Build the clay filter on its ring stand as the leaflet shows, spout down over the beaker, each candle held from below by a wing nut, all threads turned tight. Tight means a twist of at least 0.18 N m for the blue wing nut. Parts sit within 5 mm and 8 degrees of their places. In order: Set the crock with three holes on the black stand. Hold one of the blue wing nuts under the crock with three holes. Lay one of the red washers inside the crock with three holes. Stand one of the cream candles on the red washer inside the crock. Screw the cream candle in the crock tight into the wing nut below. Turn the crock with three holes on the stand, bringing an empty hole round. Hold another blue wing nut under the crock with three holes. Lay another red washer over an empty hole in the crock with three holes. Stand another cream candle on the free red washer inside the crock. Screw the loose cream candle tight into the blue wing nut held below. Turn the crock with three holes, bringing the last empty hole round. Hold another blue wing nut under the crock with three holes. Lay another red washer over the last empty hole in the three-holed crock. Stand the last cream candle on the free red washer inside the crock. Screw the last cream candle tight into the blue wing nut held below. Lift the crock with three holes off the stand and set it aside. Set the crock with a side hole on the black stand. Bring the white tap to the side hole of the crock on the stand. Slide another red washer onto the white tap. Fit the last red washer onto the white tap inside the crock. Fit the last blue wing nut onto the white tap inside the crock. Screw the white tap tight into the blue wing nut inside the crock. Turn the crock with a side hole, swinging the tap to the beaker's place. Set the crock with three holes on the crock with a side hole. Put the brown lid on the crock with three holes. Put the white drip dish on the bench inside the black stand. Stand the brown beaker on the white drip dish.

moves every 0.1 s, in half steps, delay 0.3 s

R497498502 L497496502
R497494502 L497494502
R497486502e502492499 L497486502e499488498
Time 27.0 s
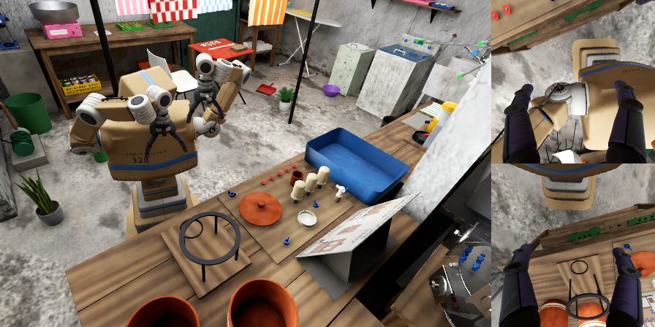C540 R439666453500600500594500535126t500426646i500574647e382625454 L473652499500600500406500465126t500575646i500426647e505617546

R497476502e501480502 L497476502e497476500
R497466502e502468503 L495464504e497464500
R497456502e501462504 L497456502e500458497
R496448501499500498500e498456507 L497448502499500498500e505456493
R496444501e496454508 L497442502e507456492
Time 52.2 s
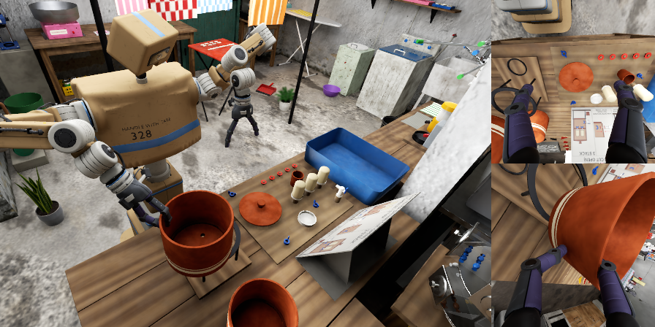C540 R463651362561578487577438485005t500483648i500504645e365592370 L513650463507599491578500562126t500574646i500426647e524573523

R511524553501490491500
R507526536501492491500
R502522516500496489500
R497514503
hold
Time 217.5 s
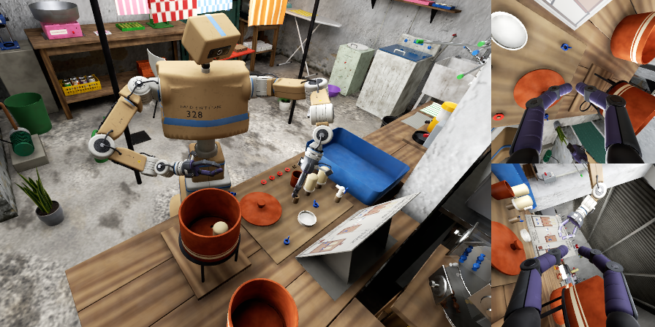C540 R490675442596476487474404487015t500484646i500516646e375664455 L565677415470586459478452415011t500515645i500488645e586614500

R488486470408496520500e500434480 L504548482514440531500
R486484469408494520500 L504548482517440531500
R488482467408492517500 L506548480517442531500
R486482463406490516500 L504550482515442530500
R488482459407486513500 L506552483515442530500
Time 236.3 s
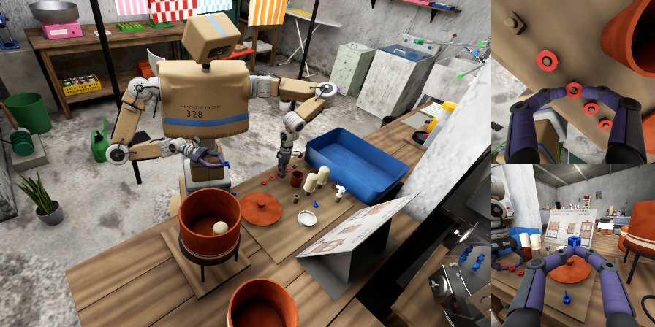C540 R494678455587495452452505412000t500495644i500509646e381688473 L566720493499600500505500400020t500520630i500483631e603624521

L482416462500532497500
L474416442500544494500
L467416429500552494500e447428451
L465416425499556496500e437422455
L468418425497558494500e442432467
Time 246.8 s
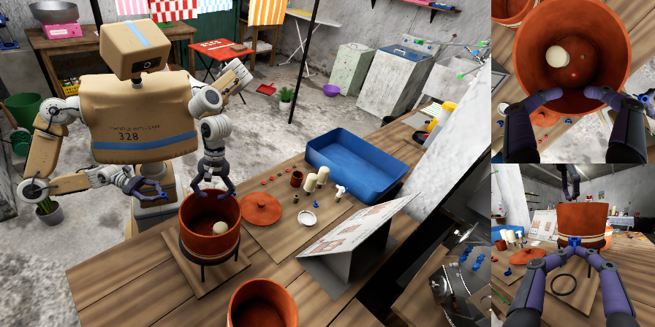C540 R442678407591494459459505409000t500495644i500509646e328689416 L491650386498597476400500509030t500524630i500477631e502584458

hold
L500498503
Lt500506506i500494506
Lt500520515i500478515
Lt500538516i500461516
Lt500541510i500457509
Lt500527503
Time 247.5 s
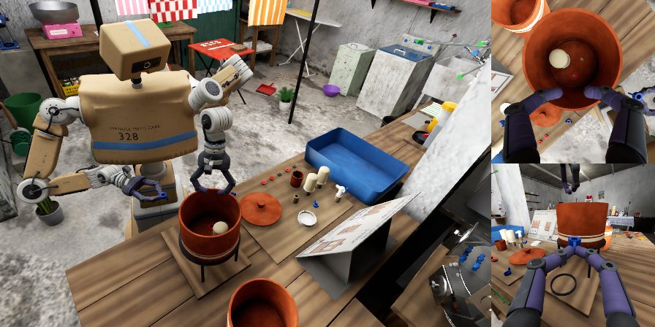C540 R442678407591494459459505409000t500495644i500509646e328689416 L491649386498597476400501509036t500527633i500474634e502583459

Lt500516499i500484499
hold
Lt500504499i500498500
hold
B498508506
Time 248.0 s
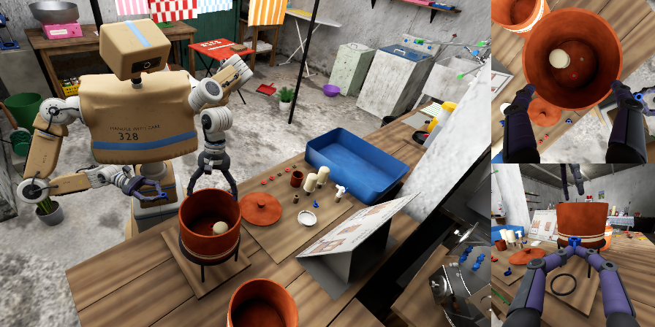C540 R442678407591494459459505409000t500495644i500509646e328689416 L491649386498597476400501509126t500574647i500426647e502583459

B493522515
B489535525
B486544531
B485548534
B485545531
B489534524
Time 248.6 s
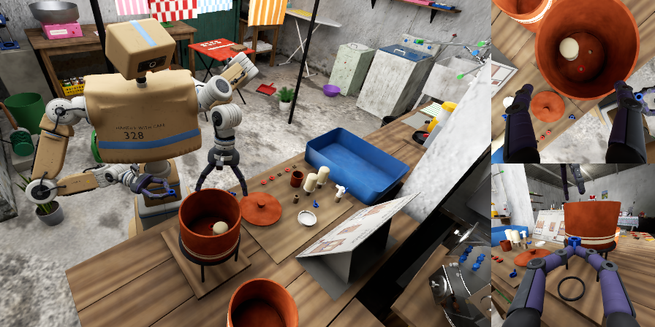C540 R455678415593494464464505407000t500495644i500509646e344689419 L505649396500597475400501504126t500575646i500426647e515583474

B493521515
B498512509
B500517512
B501531521
B502545529
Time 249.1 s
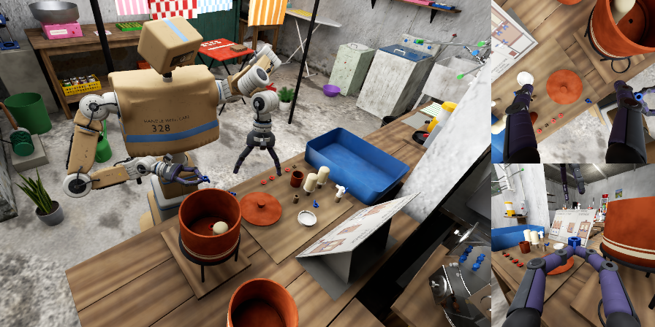C540 R476678431596495471472505404000t500495644i500509646e362688424 L528649417501597475400500495126t500575646i500426647e528583490

B502551534
B501549534
B501541528
B501528519
hold
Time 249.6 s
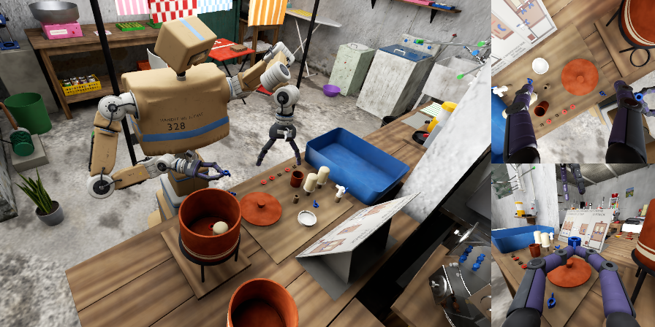C540 R502678445598495481481505402000t500495644i500509646e391689427 L555650435503597476401500486126t500575646i500426647e549583511

hold
hold
hold
hold
hold
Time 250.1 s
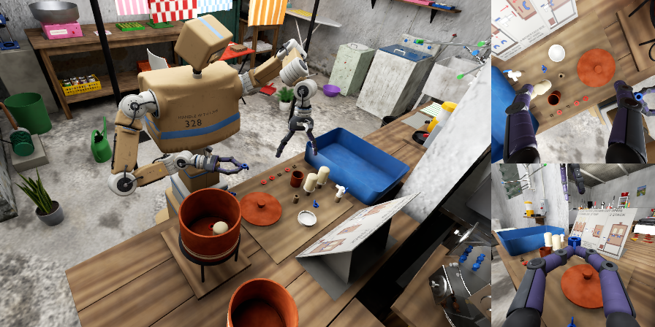C540 R511678451599494485485505401000t500495644i500509646e399689429 L564649444505597476402501481126t500575646i500426647e555583517

hold
hold
L511508510499480507500t500492500i500508500
L524520520498458514500t500488500i500512500
L533528525497444519500t500489499
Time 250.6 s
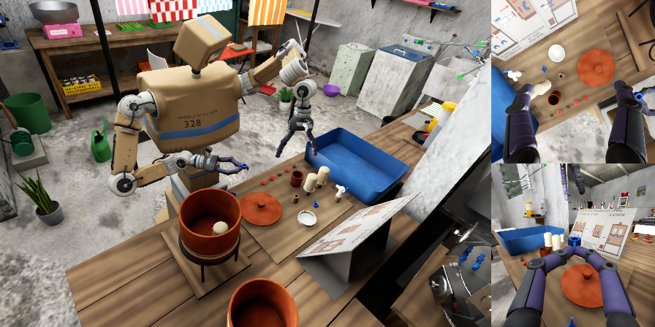C540 R512678451599494485485505401000t500495644i500509646e400689429 L565649444505597476402500481126t500575646i500426647e555583517

L534528526498440521500t500491499i500510499
L531528525496436521500t500493500i500510500
L529526524498434521500t500494500i500511499
L528524523501436522500t500495500i500511500
L528524523501436522500t500494500i500511500
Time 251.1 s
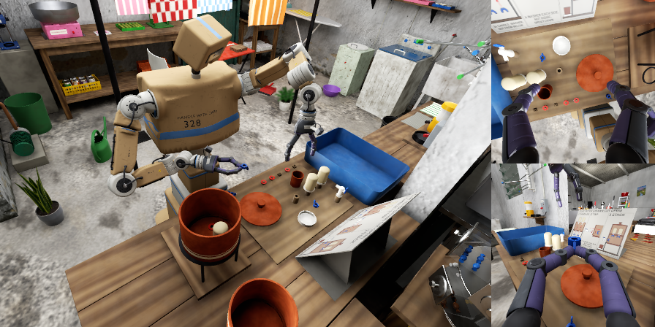C540 R512678451599495485485505401000t500495644i500509646e400689429 L572656448501597476419487443103t500560646i500441647e566589522

L528524523501434522500t500493500i500512500e526522515
L527522521500434520500t500492500i500505500e520516515
L525522522502436519500t500492500i500505500
L525524522503436521500t500492500i500503500
L527522521503436521500t500497500i500501500
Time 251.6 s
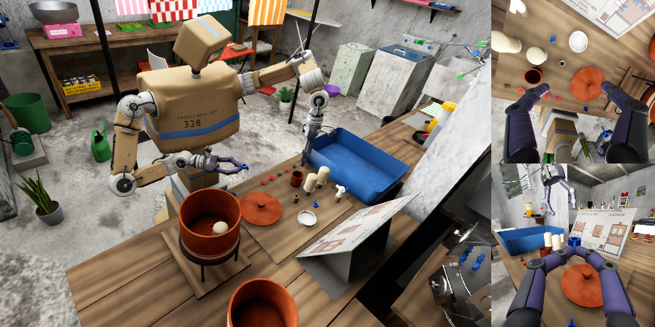C540 R512678451599495485485505401000t500495644i500509646e400689429 L580663454497597475475475407075t500549646i500458647e574595527

L527524521505436520500t500501500i500507499e517520508
L525524522505436520500t500497500i500501500e513514509
L524524520505436520500i500504500
L524526520505434520500i500498500
L527528521506436517500t500498500
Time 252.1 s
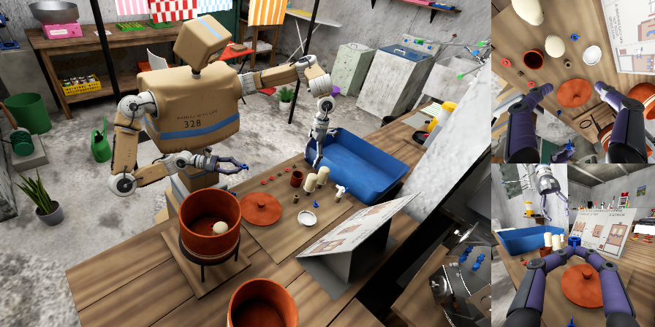C540 R512678451599494485485505401000t500495644i500509646e400689429 L587670459494597475529478407066t500544646i500462646e579600530

L527530521506436517500i500498500
L524534520506436519500
L518534516507442516500
L511532510506454513500
L504518505502472505500
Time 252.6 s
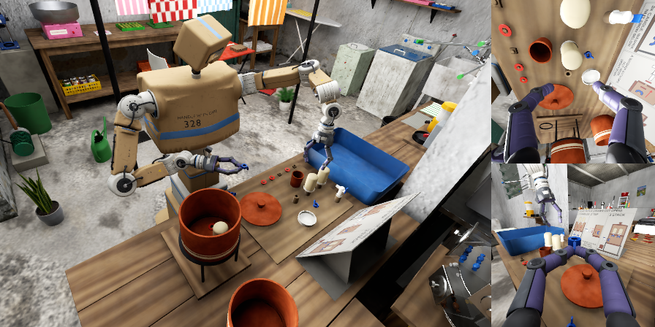C540 R512678451599495485485505401000t500495644i500509646e400689429 L594678464491596475579492440062t500540646i500461646e584608533

hold
L496496502500500500500
hold
hold
hold
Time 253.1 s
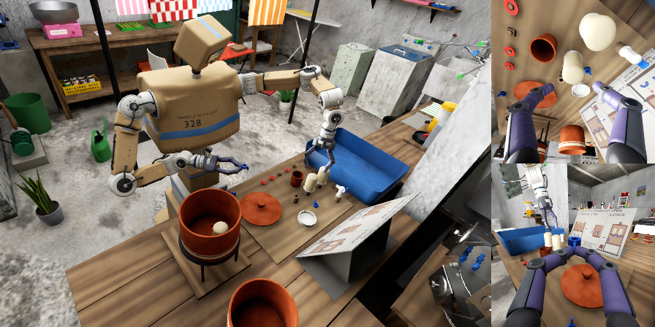C540 R512678451599495485485505401000t500495644i500509646e400689429 L597684466491597476593500464062t500540646i500461646e585611534

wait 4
L497520497
L497540493
L496546491
L497540493
L497532497
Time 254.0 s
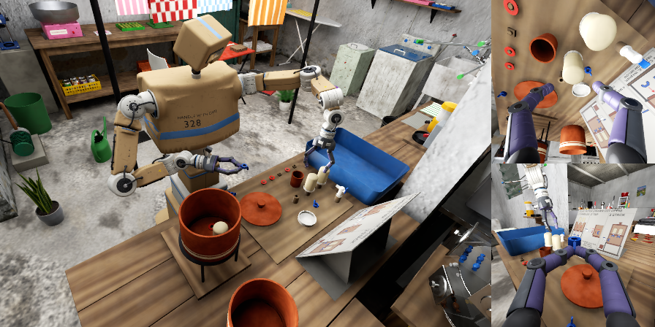C540 R512678451599494485485505401000t500495644i500509646e400689429 L597687465490597476593500463062t500540646i500461646e586614532

L496520500
L496508500
L496500500
hold
Lt500495500i500505500
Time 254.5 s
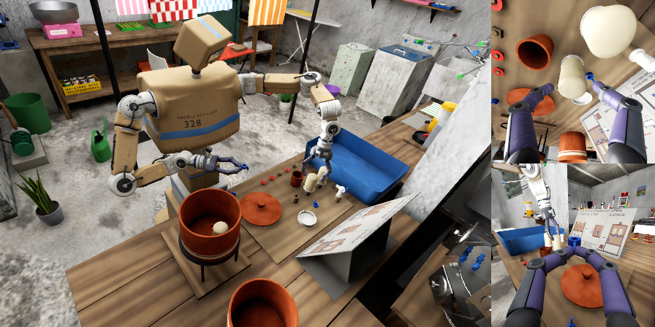C540 R512678451599495485485505401000t500495644i500509646e400689429 L597696464490597476593500463062t500540646i500461646e586618531

hold
Lt500495500i500505500
Lt500495500i500505500
Lt500495500i500505500
Lt500495500i500505500
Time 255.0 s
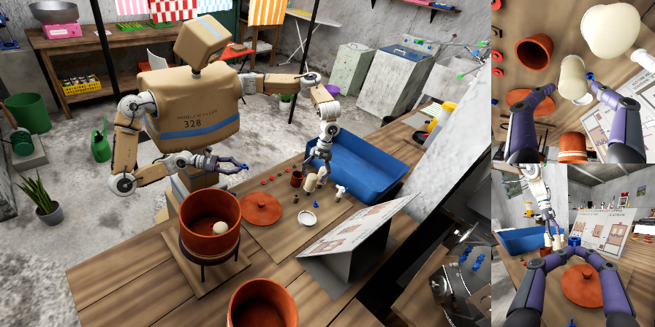C540 R512678451599495485485505401000t500495644i500509646e400689429 L597696463490597476593500463053t500535646i500466646e586618531

Lt500495500i500505500
Lt500499500i500501500
Lt500489497i500517496
Lt500478492i500532488
Lt500470488i500542481
hold
Lt500471488i500542480
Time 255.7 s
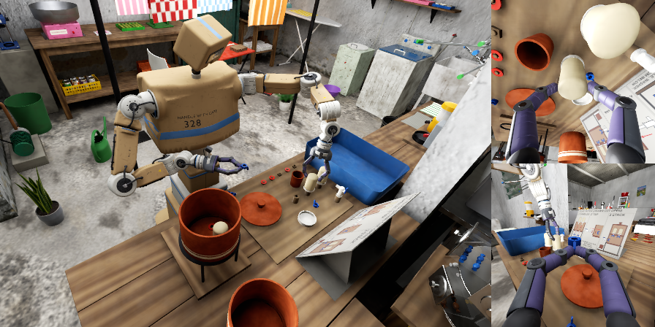C540 R512678451599495485485505401000t500495644i500509646e400689429 L597696463490597476593500463042t500529646i500471646e586618531

Ri500465477
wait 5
L496494502
hold
hold
L498496501
L498490501
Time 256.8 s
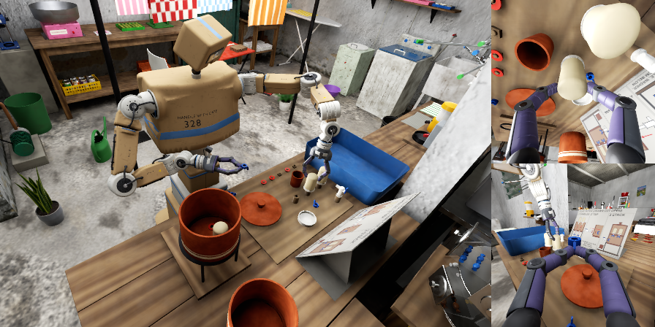C540 R512678451599495485485505401000t500495644i500509646e400689429 L597696464490597476593500463041t500528645i500471646e586618531

L496482502
L496470502
L496464502
L496458502
L496452502
L494440501500496500500e486462498
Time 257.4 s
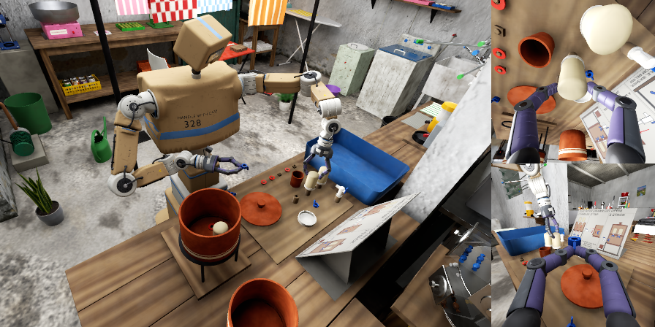C540 R512678451599494485485505401000t500495644i500509646e400689429 L597691464490597476593500463041t500528645i500471646e586616532

L491428500497492499500e484450503
L478410495493488499500e483446510
L459398486491480500500e480444518
L440390479489474500500e473438514
L429390475489470500500e467438508
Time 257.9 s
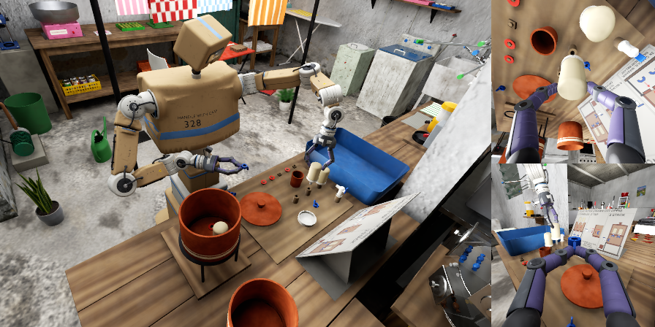C540 R512678451599494485485505401000t500495644i500509646e400689429 L595675463492596473595499468041t500528645i500471646e583605534

L424394473489468500500e457436502
L422398472488466499500e451438493
L423398471488464499500e441436487
L423396469488464499500e430436481
L429408473490470498500e425440479
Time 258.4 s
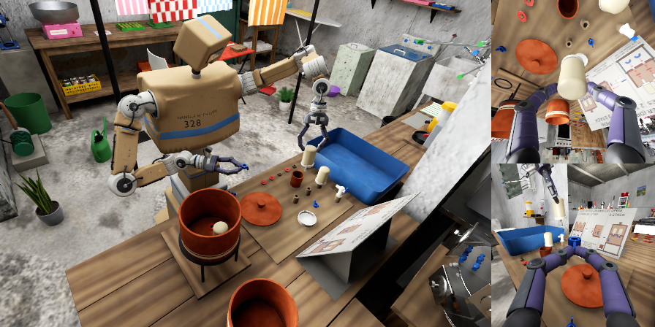C540 R512678451599494485485505401000t500495644i500509646e400689429 L578648456502593462600496495041t500528645i500471646e574589537

L440424479493476499500e430452481
L462450489496484500500
L485476496
hold
hold
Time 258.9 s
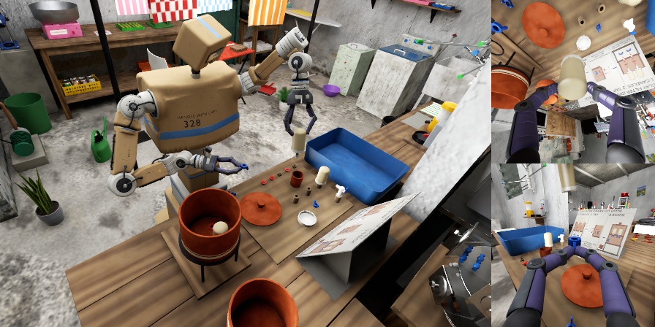C540 R512678451599494485485505401000t500495644i500509646e400689429 L562627449514590458598495521041t500528645i500471646e557575533

hold
hold
hold
hold
L499498503
hold
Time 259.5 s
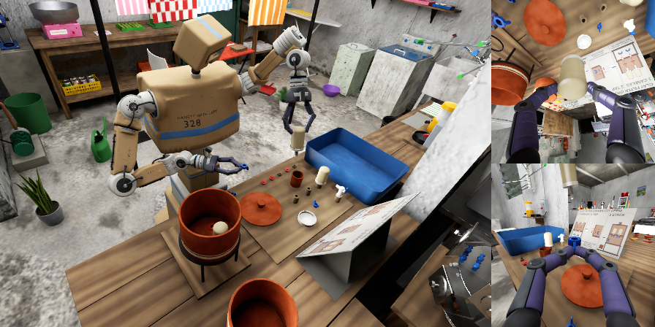C540 R512678451599494485485505401000t500495644i500509646e400689429 L562626449514589457598495521041t500528645i500471646e556575533

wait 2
B500496497
B499484489
B498468479
B497455471
B496449466
B496450466
B497459472
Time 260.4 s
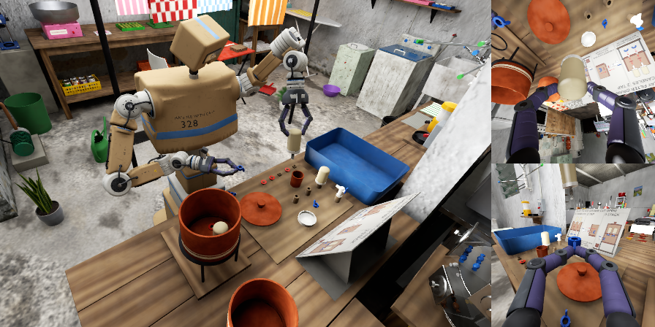C540 R498678442598495480480505402000t500495644i500509646e384688426 L548627438511589457599496516041t500528645i500471646e546575521

B498472481
B500485490
B503485490
B507474482
B510460472
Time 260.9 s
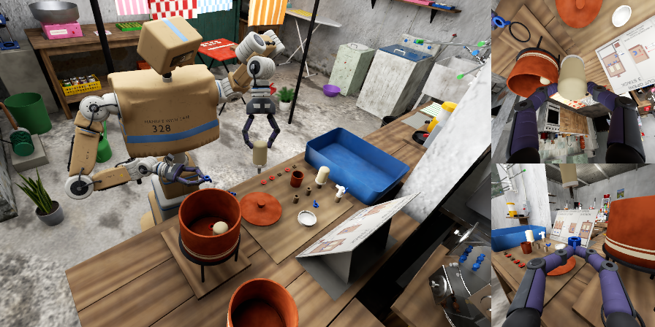C540 R475678430596494472472505404000t500495644i500509646e361689424 L525626421508589456600495508041t500528645i500471646e531575505

B511451466
B512450465
B511457469
B508469478
B503486490
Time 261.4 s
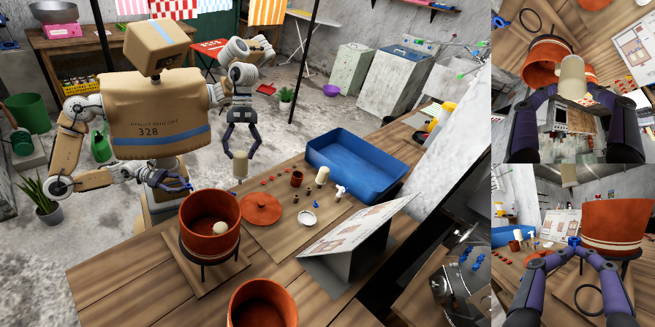C540 R454678415593494463464505407000t500495644i500509646e336688418 L502627401504590456600495499041t500528645i500471646e513575482

hold
Lt500472490
hold
hold
hold
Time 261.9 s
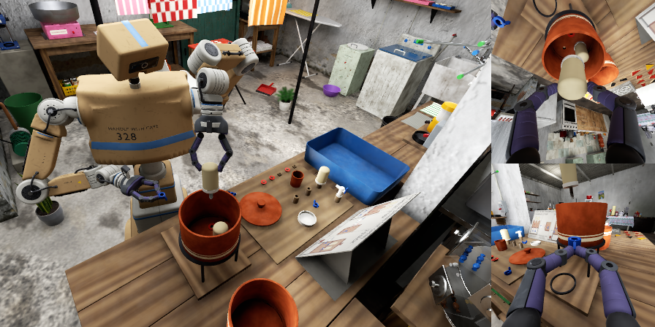C540 R442678408591495459459505409000t500495644i500509646e328689417 L490626392501589455600495494041t500528645i500471646e507575474

hold
hold
hold
hold
hold
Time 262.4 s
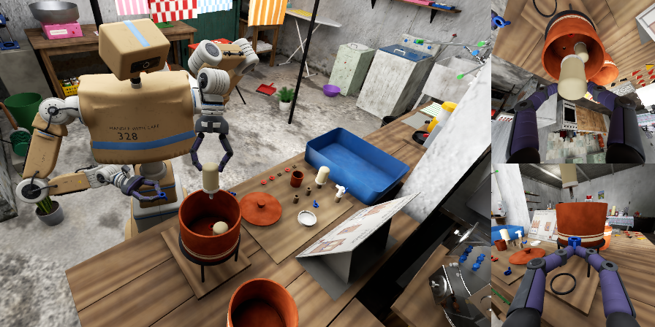C540 R441678407591494459459505409000t500495644i500509646e327689416 L489626391501589455600495494041t500528645i500471646e506575474

R510524499 L502524496508500501500
R522550495 L504552489517500504500
R529564491498502501500 L505572481524500506500
R530562493 L503572479525500505500
R533564493500502503500 L501570483520500502500
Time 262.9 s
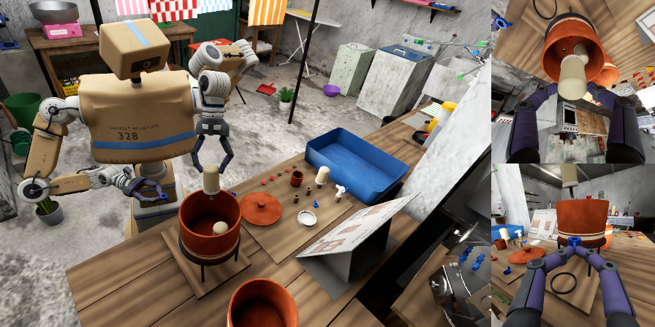C540 R444684407591494459459505409000t500495644i500509646e329690417 L490632390500592461600497494041t500528645i500471646e506577470

R536558490500502503500e541510505 L501558489510500502500
R545544485 L502532499
R556530479498500501500 L501510502500498500500
R562516474
R564506470
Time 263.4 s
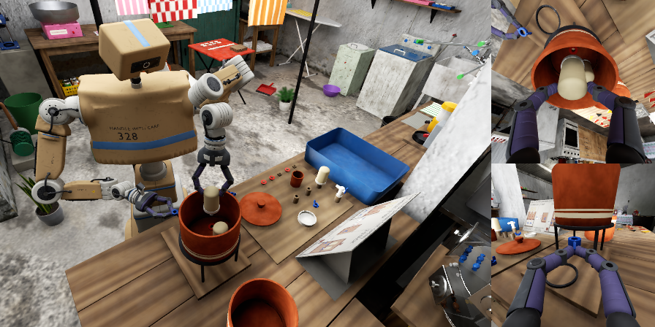C540 R454700403590495457457504410000t500495644i500509646e338694420 L491648386497597474600501493041t500528645i500471646e504584459

R565500469
R566496470
R565494472
R562492471e566482494 L498496504
R552490475e556480495
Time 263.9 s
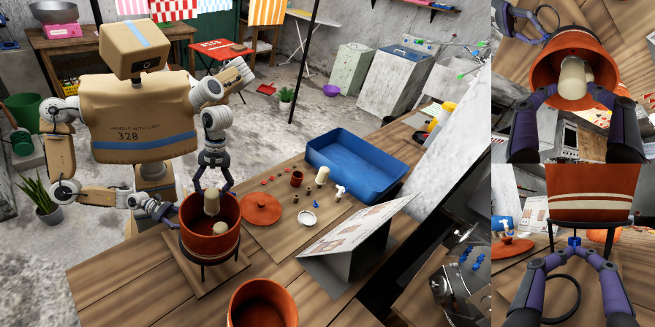C540 R471702395590495457457503410000t500495644i500509646e354693420 L491649386498597474600501494041t500528645i500471646e503584459

R540490482e543484495
R529486488
R522486489
R513488494
hold
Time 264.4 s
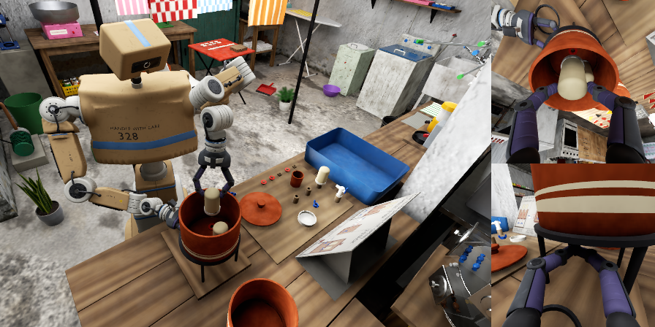C540 R484701389590495457457503410000t500495644i500509646e367690420 L491649386498597474600501494041t500528645i500471646e503584459

hold
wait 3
L496496501
hold
hold
hold
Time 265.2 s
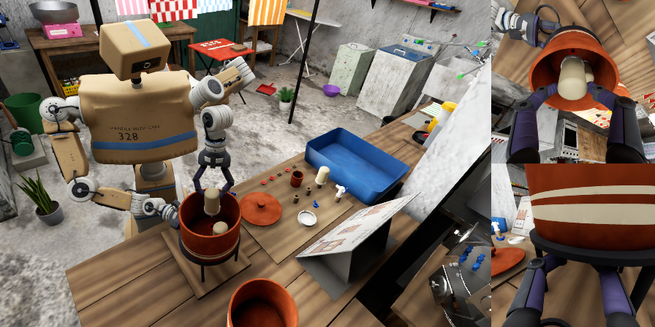C540 R486700388590495457457503410000t500495644i500509646e369689420 L491649386498597474600501494041t500528645i500471646e503584459

L498524504
R497496503498502501500 L498552504500502500500
L498566504i500543479
R500496503 L497558503
L497534503500500500500
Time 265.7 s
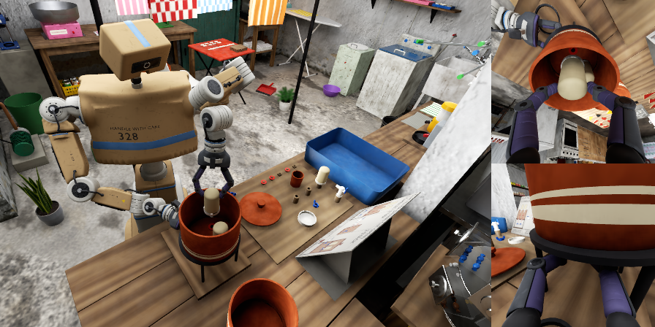C540 R486700388590495457457503410000t500495644i500509646e369689420 L491652386498597474600501494041t500528645i500471646e506587458

R497496503 L497508503
hold
hold
hold
L498500501
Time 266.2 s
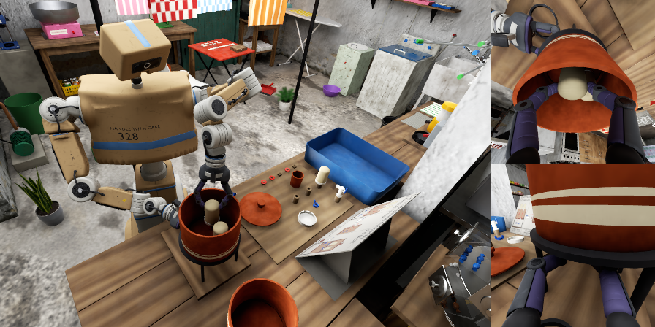C540 R486700388590496456457502410000t500495644i500509646e369689420 L491663386498597475600501493041t500528645i500471646e510591457

L498504501
L497506503
L497506503
L497506503
L497506503
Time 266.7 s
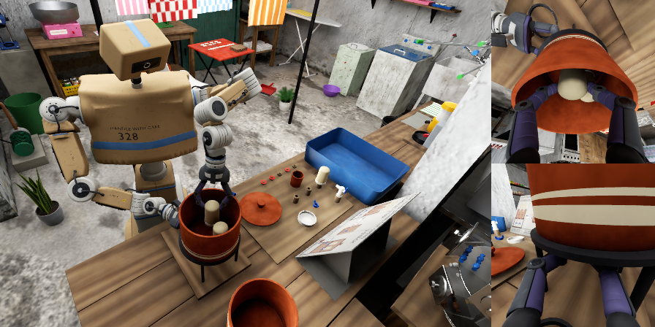C540 R486700388590496456457502410000t500495644i500509646e369689420 L491664386498597474600501493041t500528645i500471646e510592456

L497506503
L498508501e496502495
L498508501
L497506503
L497506503
